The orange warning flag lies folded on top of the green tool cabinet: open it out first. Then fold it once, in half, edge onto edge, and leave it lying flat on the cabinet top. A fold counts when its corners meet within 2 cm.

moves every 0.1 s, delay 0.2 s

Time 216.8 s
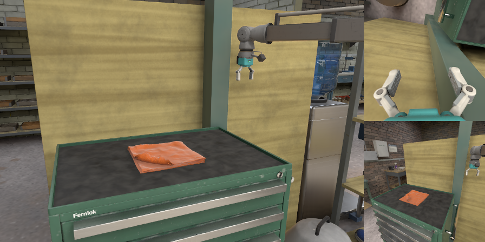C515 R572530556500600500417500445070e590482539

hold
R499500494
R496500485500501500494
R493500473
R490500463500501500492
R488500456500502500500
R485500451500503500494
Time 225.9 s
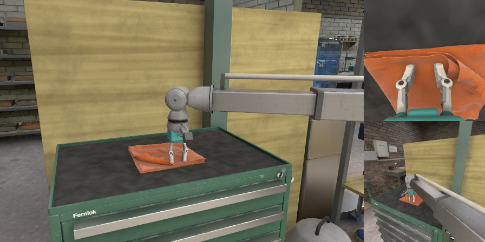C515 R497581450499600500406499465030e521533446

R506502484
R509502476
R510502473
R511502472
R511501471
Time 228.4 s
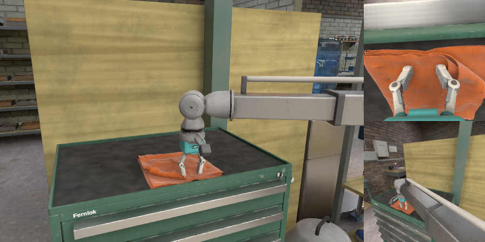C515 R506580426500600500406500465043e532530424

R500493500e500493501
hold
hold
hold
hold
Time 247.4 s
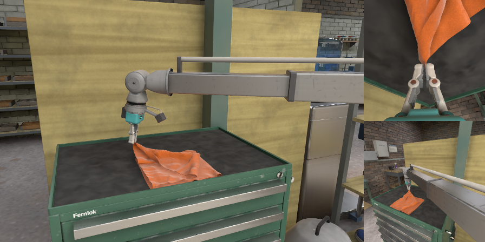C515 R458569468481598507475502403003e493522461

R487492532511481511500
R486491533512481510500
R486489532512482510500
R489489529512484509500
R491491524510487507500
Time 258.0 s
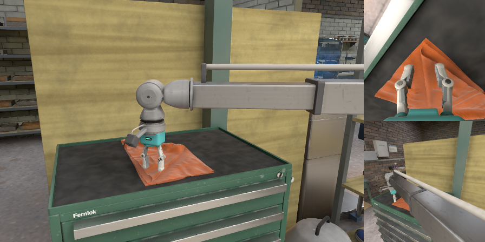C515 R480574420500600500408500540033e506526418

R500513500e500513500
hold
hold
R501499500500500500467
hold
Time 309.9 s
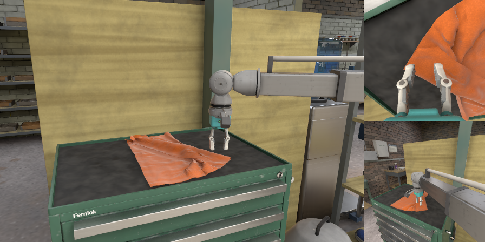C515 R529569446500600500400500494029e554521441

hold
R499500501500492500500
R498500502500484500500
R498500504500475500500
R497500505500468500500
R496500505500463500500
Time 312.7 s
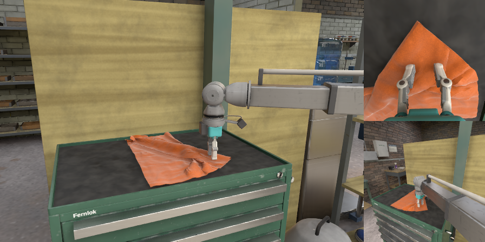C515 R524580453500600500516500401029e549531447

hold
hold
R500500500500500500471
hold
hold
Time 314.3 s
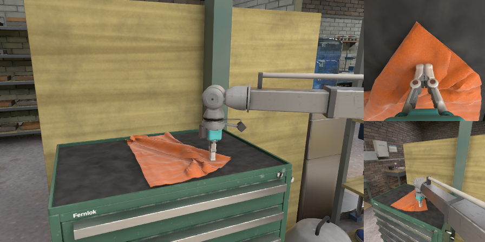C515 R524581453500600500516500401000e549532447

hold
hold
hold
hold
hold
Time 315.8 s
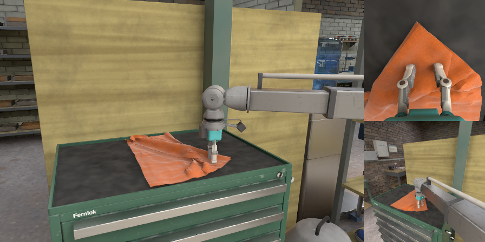C515 R524581453500600500516500401025e549533447

R500500500500500500491
R500500500500500500493
R500500500500500500494
hold
R500500500500500500495
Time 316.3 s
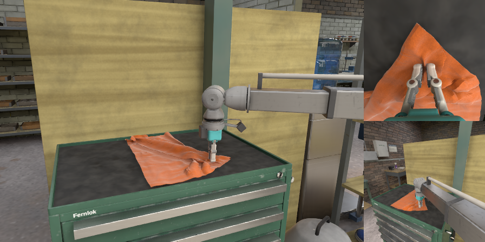C515 R524581453500600500516500401003e549533447

hold
hold
hold
hold
hold
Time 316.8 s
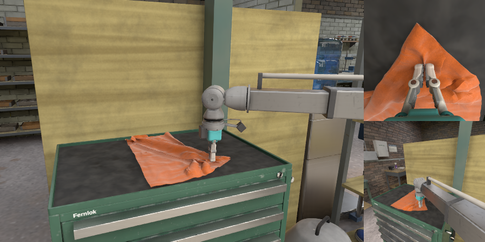C515 R524581453500600500516500401002e549533447

R500499500
R500493500e501493500
R501485500e501485500
R501478500e501480500
R500477500e500478500
R500482500e500482500
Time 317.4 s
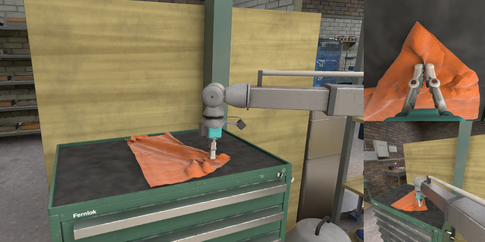C515 R524577453500600500516500401002e549527447

R500490500e500491500
hold
hold
hold
hold
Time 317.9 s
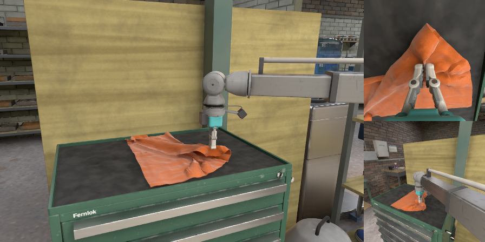C515 R524571453500600500516500401002e549522447

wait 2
R497500491500502500500
R492500481500504500500
R485500472500507500500
R480500467500510500500
R474500467500512500500
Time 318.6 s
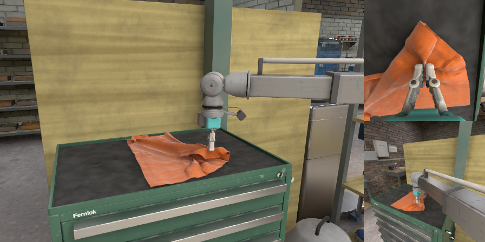C515 R520571446500600500510500401002e545522441

R470500470500514500500
R467500473500515501500
R466500475500515501500
R465500476499515500500
R464500479499516500500
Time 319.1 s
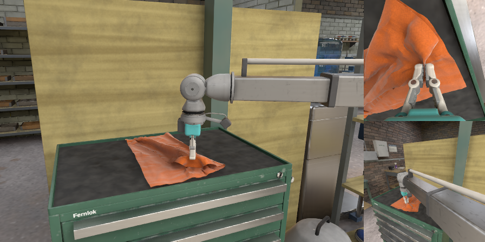C515 R506571431499600501487501401002e533522429

R465500485500514500500
R468500491500512500500
R476500495500509501500
R485500498500505501500
R493500499500502500500
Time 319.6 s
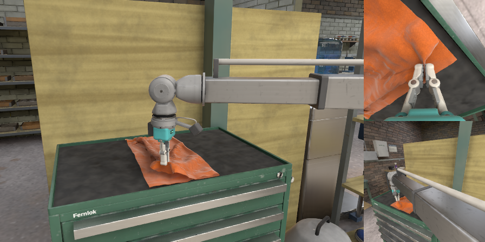C515 R487571422500600500461500408002e513522421

hold
hold
hold
hold
hold
R503499509
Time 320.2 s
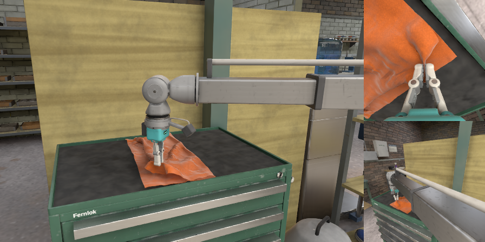C515 R484571422500600500459500409002e509522420

R507499519
R510500527
R511500531
R511500533
R511499532
R508499524
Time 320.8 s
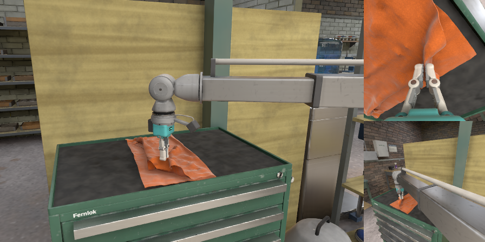C515 R488571435500600500459500409002e514522433

R505500515
R502500507
hold
hold
hold
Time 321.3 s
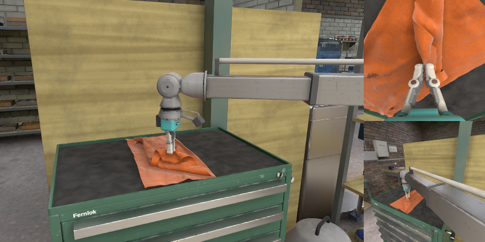C515 R492571444500600500459500409002e517522440

hold
R501502500
R501508500e501508500
R500514500e500514500
R499515500e500515500
R500509500e500509500
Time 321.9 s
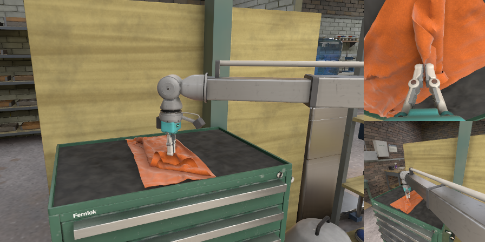C515 R492573444500600500459500409002e517524440

hold
hold
hold
hold
R496500492
R492500483
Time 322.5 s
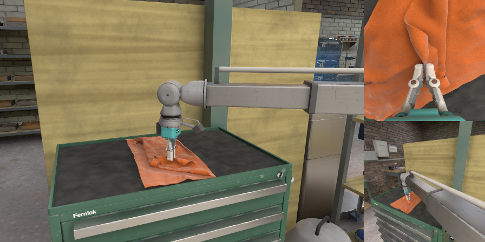C515 R492577444500600500459500409002e517528440

R487500474
R485500469
R485500468
R487500471
R490500480
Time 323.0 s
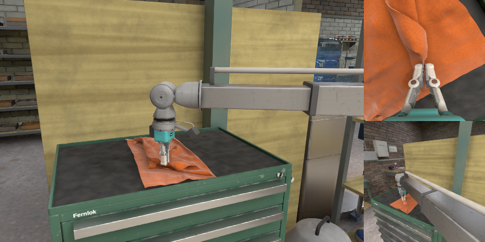C515 R486577432500600500459500409002e510528427

R494500487
R497500494
hold
hold
hold
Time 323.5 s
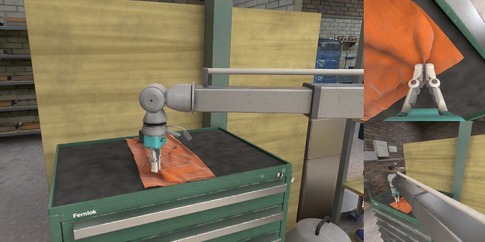C515 R482577424500600500459500409002e507528422

R503500505
R505500511
R507500516
R507500517
R506500513
R504500508
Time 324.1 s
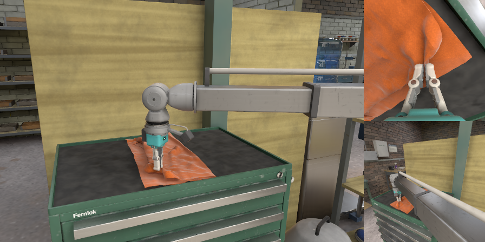C515 R484577429500600500459500409002e510528427

hold
hold
hold
hold
R500501500
R500505500e500505501
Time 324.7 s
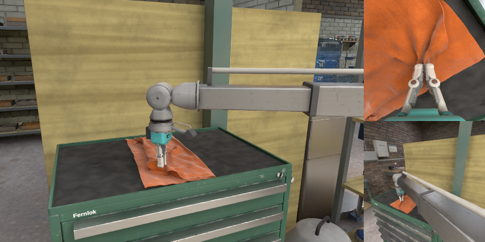C515 R485577432500600500459500409002e511528429

R500507500e500507501
R500505500e500505501
hold
hold
R500500500500500500524
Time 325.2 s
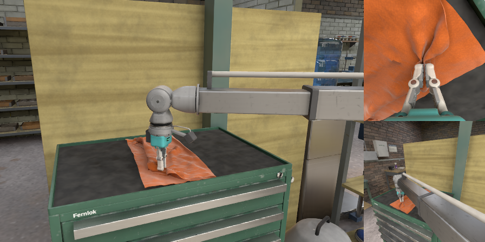C515 R485579432500600500459500409002e511530429

hold
hold
hold
hold
hold
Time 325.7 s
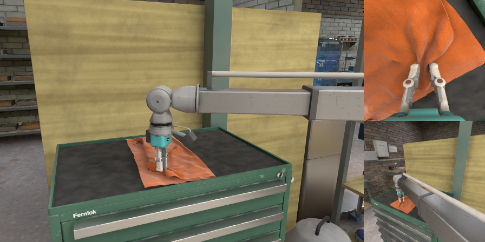C515 R485579432500600500459500409023e511530429

hold
hold
R500498500
R500493500e500494501
R501488500e500488501
R501486500e500486501
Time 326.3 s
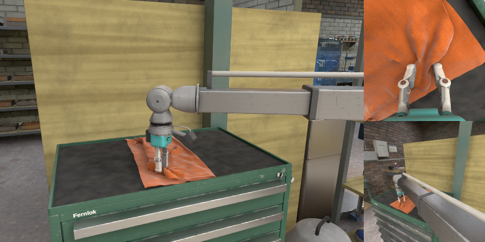C515 R485578432500600500459500409026e511529429

R500490500e500490501
hold
hold
hold
hold
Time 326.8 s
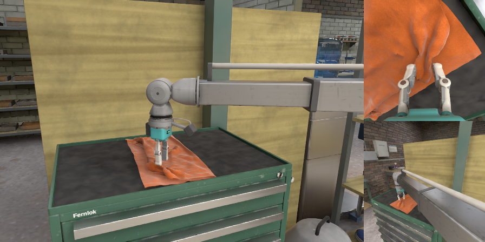C515 R485574432500600500459500409026e511525429

R497500498500500500497
R495500496
R496500497
hold
hold
hold
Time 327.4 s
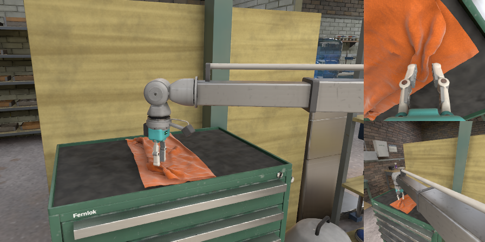C515 R484574431500600500459500409023e509525428

hold
R500502500
R500508500e500509500
R500515500e500515500
R500517500e500517500
R500513500e500513500
hold
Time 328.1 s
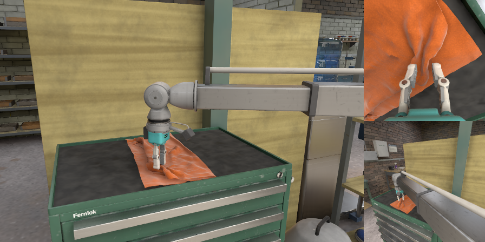C515 R484577431500600500459500409023e509528428

hold
hold
hold
R500500500500500500477
hold
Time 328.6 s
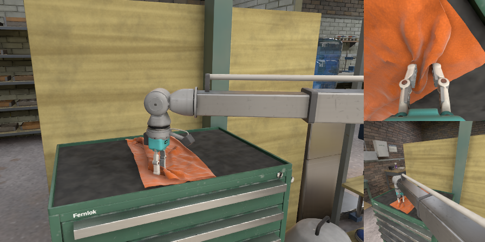C515 R484581431500600500459500409023e509532428

hold
hold
hold
hold
hold
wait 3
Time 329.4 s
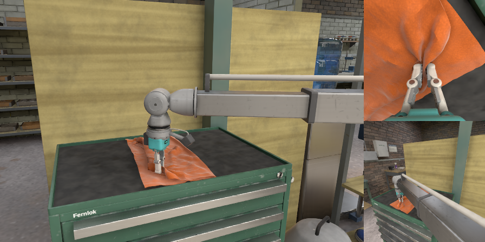C515 R484581431500600500459500409003e509532428

hold
hold
R500499500
R500494500e500494500
R500487500e500488500
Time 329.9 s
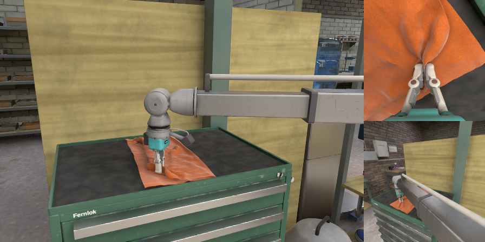C515 R484581431500600500459500409002e509532428

R501484500e500485500
R500488500e500489500
hold
R500500500
hold
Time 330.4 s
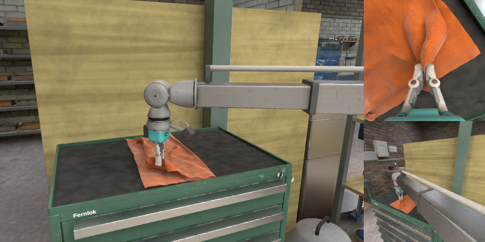C515 R484575431500600500459500409002e509526428

hold
hold
R502500505
R505500511
R508500517
R509500519
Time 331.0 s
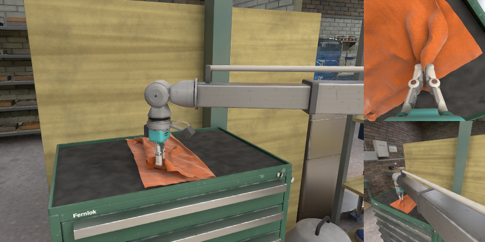C515 R485575433500600500459500409002e510526430

R507500515
R504500509
R502500504
hold
hold
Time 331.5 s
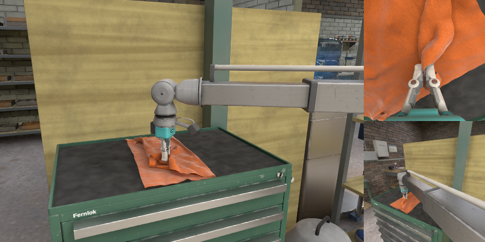C515 R488575440500600500459500409002e513526436

hold
R500497500
R500491500e499491500
R500483500e499484500
R500477500e500479500
R500477500e500478500
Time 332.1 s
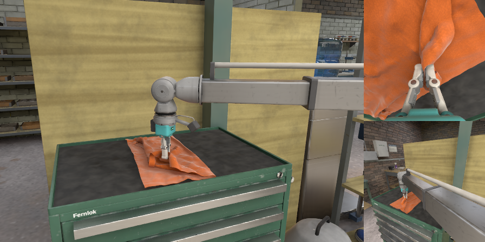C515 R488573440500600500459500409002e513525436

R500482500e500482500
R500490500e500490500
hold
hold
hold
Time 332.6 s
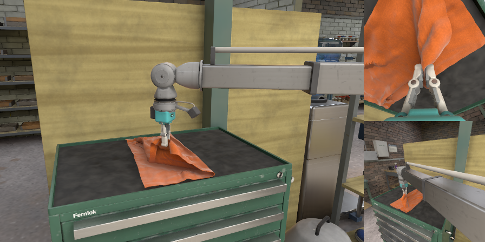C515 R488564440500600500459500409002e513515436

hold
R500501500
R500505500e500506500
R500510500e500510500
R500511500e500512500
R500507500e500507500
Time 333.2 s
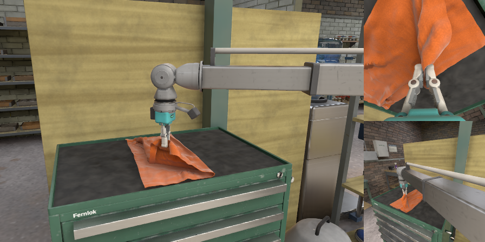C515 R488565440500600500459500409002e513517436

hold
hold
hold
R503499507
R507499515
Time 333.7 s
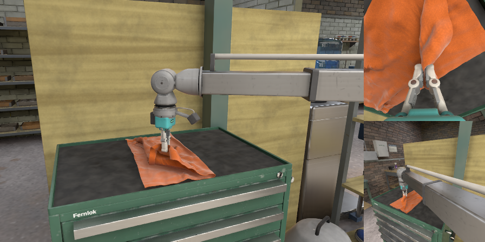C515 R488568440500600500459500409002e513519436

R510500521
R510500523
R508500518
R506499512
R503499505
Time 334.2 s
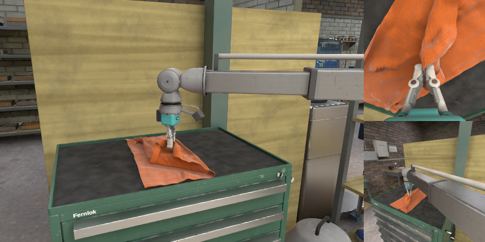C515 R492568449500600500459500409002e517519444

hold
R500500500
hold
hold
hold
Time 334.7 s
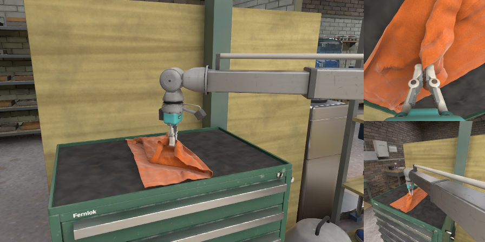C515 R493568452500600500459500409002e518519447

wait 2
R500502500
R500508500e500508500
R500514500e500514500
R500517500e500517500
R500513500e500514500
R500506500
hold
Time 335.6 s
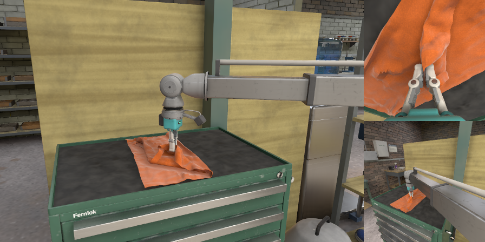C515 R493573452500600500459500409002e518524447

hold
R500499498496500502500
R500499497492500503500
R500497496488500505500
R500495494484500507500
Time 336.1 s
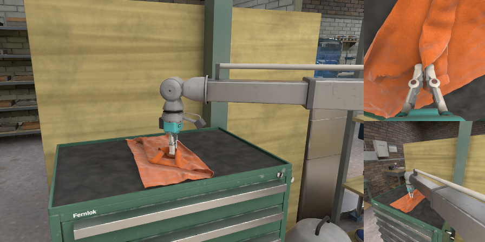C515 R493575451498600496459496409002e519526448

R500493493481500509500
R499489492479500509500
R499485492478500509500
R500482492479500509500
R500480492479500510500
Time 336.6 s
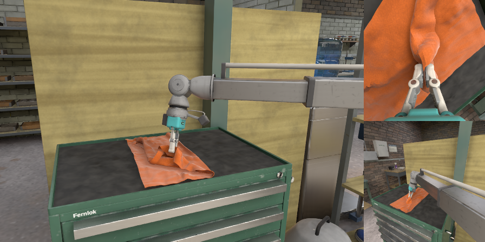C515 R493571447484592464462460416002e526526460

R500477493479500509500
R500477493482500508500
R500480494485500507500
R500485496489500505500
R499490498493500503500
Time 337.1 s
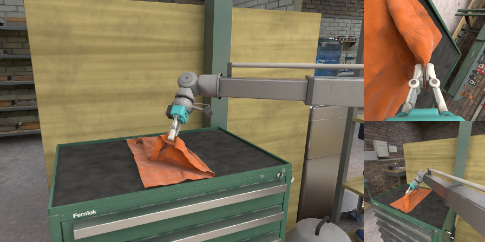C515 R493559443470569434472428437002e532526468

hold
hold
hold
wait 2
R501504500e500504500
R501513500e500513500
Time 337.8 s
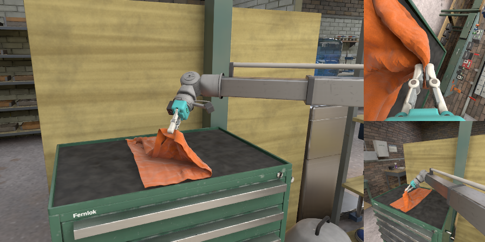C515 R492556442467561428475421444002e533526470

R500520500e500520500
R499523500e499522499
R500521500e500521500
R500514500e500515500
R500505500
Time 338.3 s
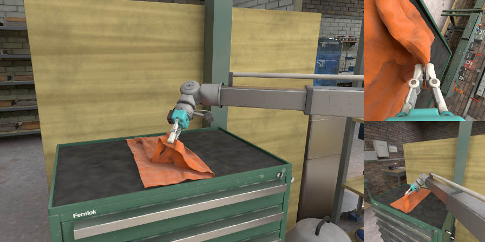C515 R492565443467562428475421444002e533533470

hold
hold
hold
R503501507501500499500
R506504514502500499500
R509508521505500498500
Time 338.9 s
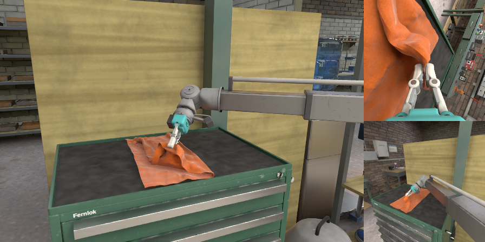C515 R492567443467562428475421444002e532537470

R510512525509500496500
R509516524513500494500
R508518520515500493500
R506514513513500495500
R503509508508500497500
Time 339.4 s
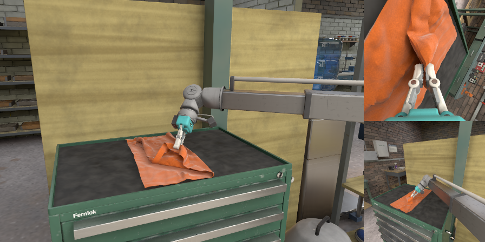C515 R497573454471572437470431434002e535537476

R501504503504500498500
R500502501
hold
hold
R500500500500500500518
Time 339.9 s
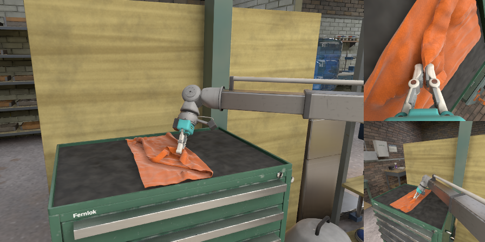C515 R499577458476582448466443426002e534537475

hold
hold
hold
hold
hold
